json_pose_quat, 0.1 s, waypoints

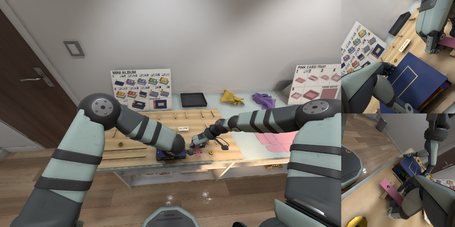R 444 -172 18, 0 0 -100, 0 100 0, 16, tips 14 19 91, 14 59 92, 6 36 62, -9 34 55. L 445 -29 46, 1 0 -100, -100 0 -1, 81, tips 13 23 96, 18 -94 101, 4 -91 105, -11 -93 100. Base. Camera 136 -7 615, 70 -4 -71, -6 -100 0
{"right": {"position": [0.444, -0.172, 0.018], "rotation": [0.002, 0.001, -1.000, -0.002], "gripper": 0.016, "thumb": [0.014, 0.019, 0.091], "index": [0.014, 0.059, 0.092], "middle": [0.006, 0.036, 0.062], "ring": [-0.009, 0.034, 0.055]}, "left": {"position": [0.445, -0.029, 0.046], "rotation": [0.006, -0.708, 0.707, -0.002], "gripper": 0.081, "thumb": [0.013, 0.023, 0.096], "index": [0.018, -0.094, 0.101], "middle": [0.004, -0.091, 0.105], "ring": [-0.011, -0.093, 0.100]}, "base": [0.000, 0.000, 0.000]}

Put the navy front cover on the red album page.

{"right": {"position": [0.444, -0.172, 0.019], "rotation": [0.001, 0.005, -1.000, -0.001], "gripper": 0.010, "thumb": [0.015, 0.022, 0.091], "index": [0.015, 0.053, 0.092], "ring": [-0.009, 0.034, 0.054]}, "left": {"position": [0.445, -0.029, 0.052], "rotation": [0.006, -0.711, 0.703, -0.001], "thumb": [0.014, 0.025, 0.095], "index": [0.018, -0.095, 0.100], "middle": [0.004, -0.093, 0.104], "ring": [-0.011, -0.094, 0.099]}, "base": [0.001, -0.001, 0.001]}
